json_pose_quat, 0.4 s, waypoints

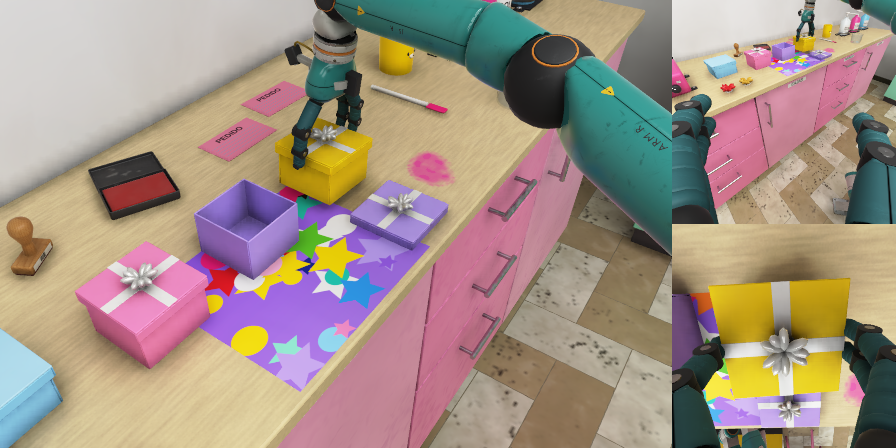R 376 -800 84, 10 -8 -99, -71 -71 -1, 102, tips 0 -60 146, 12 59 148, -12 59 147. L 427 102 223, 9 -96 -26, -99 -7 -7, 126, tips 0 75 145, 12 -74 147, -12 -74 147. Camera 482 -20 584, -12 -75 -65, -99 16 0
{"right": {"position": [0.376, -0.800, 0.084], "rotation": [0.018, 0.922, -0.383, 0.060], "gripper": 0.102, "thumb": [0.000, -0.060, 0.146], "index": [0.012, 0.059, 0.148], "middle": [-0.012, 0.059, 0.147]}, "left": {"position": [0.427, 0.102, 0.223], "rotation": [0.392, 0.569, -0.556, 0.462], "gripper": 0.126, "thumb": [0.000, 0.075, 0.145], "index": [0.012, -0.074, 0.147], "middle": [-0.012, -0.074, 0.147]}}

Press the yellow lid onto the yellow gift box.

{"right": {"position": [0.376, -0.799, 0.073], "rotation": [0.045, 0.922, -0.381, 0.046], "gripper": 0.086, "thumb": [0.000, -0.036, 0.147], "index": [0.012, 0.041, 0.149], "middle": [-0.012, 0.041, 0.148]}, "left": {"position": [0.427, 0.103, 0.223]}}
